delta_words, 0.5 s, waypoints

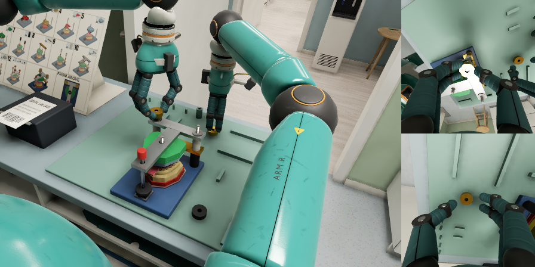R 75 411 615, 1 100 -4, -17 -4 -98, 41, tips 0 -30 146, 12 29 147, -12 28 147. L -66 329 522, -2 100 -4, 77 4 64, 19, tips 0 18 145, 12 -17 146, -12 -18 146. Base. Camera 467, 5 60 80, 100 -8 0

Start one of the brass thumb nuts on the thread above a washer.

R right 0 tipaway 0 open 1t500500500i500501500m500500500 L right 1 down 2 near 3 cw 61 close 14t500485494i500510496m500511496 B499500500
